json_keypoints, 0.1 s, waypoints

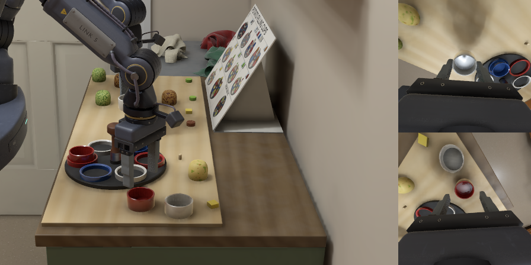R 492 -342 85, 0 0 -100, -58 -82 0, 72. L 449 43 108, 0 1 -100, 43 -90 0, 56. Base. Camera 532 -1518 682, 6 92 -39, 100 -5 3
{"right": {"points": [492.1, -341.8, 205.4, 517.9, -304.0, 85.4, 465.1, -379.0, 85.4]}, "left": {"points": [449.0, 42.2, 228.2, 465.5, 8.3, 108.0, 432.7, 77.4, 108.4]}, "base": [0.0, 0.0, 0.000]}

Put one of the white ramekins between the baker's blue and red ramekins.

{"right": {"points": [491.5, -341.8, 206.1, 517.5, -304.0, 86.0, 464.6, -379.0, 86.1]}, "left": {"points": [435.9, 14.3, 226.9, 451.3, -18.1, 106.8, 420.5, 47.2, 106.9]}, "base": [0.2, 0.7, 0.001]}
